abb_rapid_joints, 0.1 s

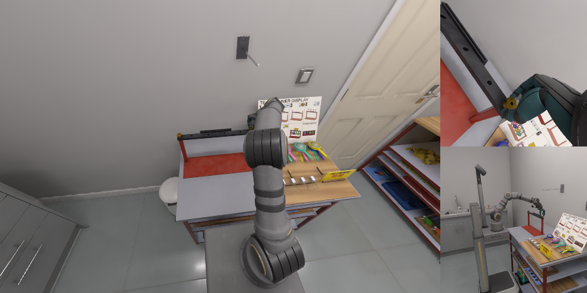R joints -13 33 -42 85 56 47 -61, 591 -97 1049, 0 0 -100, 98 20 0, 14, tips 13 20 104, 13 56 105, 5 36 56. Torso joints 582. Base. Head -8 47. Camera 19 148 1554, 67 -9 -73, -14 -99 0
MoveAbsJ [-13.4,32.7,-41.7,85.1,56.4,47.0,-60.9], vmax, fine, tool0;
g_MoveTo 13.7;
Set_thumb [12.7,19.8,103.9];
Set_index [12.7,56.0,104.8];
Set_middle [5.5,36.2,56.0];
Set_torso [581.9];
Set_base [0.0,0.0,0.0];
Set_head [-8.0,47.1];

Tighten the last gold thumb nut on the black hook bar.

MoveAbsJ [-13.4,32.7,-41.8,85.0,56.4,47.0,-60.9], vmax, fine, tool0;
g_MoveTo 16.7;
Set_thumb [4.2,18.8,103.9];
Set_index [21.3,56.9,104.8];
Set_middle [5.5,36.2,57.8];
